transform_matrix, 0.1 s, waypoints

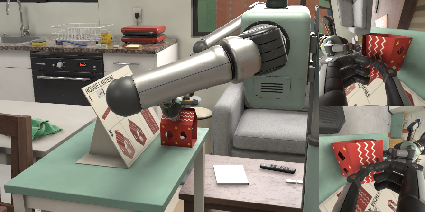R 395 -219 130, -2 84 -54, 0 54 84, 0, tips 0 0 145, 23 11 108, 0 11 108, -23 11 108. L 393 -159 126, 1 -84 -54, -2 54 -84, 0, tips 0 0 145, 23 -11 108, 0 -11 108, -23 -11 108. Base. Camera -13 1349 597, 29 -92 -27, -96 -30 -2
right matrix: -1.000 -0.001 -0.018 0.395 -0.015 0.541 0.841 -0.219 0.009 0.841 -0.541 0.130; gripper: 0.000; thumb: 0.000 0.000 0.145; index: 0.023 0.011 0.108; middle: 0.000 0.011 0.108; ring: -0.023 0.011 0.108
left matrix: -1.000 -0.015 0.008 0.393 -0.015 0.542 -0.840 -0.159 0.009 -0.840 -0.542 0.126; gripper: 0.000; thumb: 0.000 0.000 0.145; index: 0.023 -0.011 0.108; middle: 0.000 -0.011 0.108; ring: -0.023 -0.011 0.108
base: 0.000 0.000 0.000

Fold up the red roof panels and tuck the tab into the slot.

right matrix: -1.000 -0.003 -0.013 0.395 -0.013 0.545 0.838 -0.215 0.005 0.838 -0.545 0.129; thumb: 0.000 0.000 0.146; index: 0.023 0.010 0.109; ring: -0.023 0.010 0.109
left matrix: -1.000 -0.015 0.007 0.393 -0.014 0.542 -0.840 -0.157 0.009 -0.840 -0.543 0.127; middle: 0.000 -0.012 0.109
base: 0.001 0.000 0.000
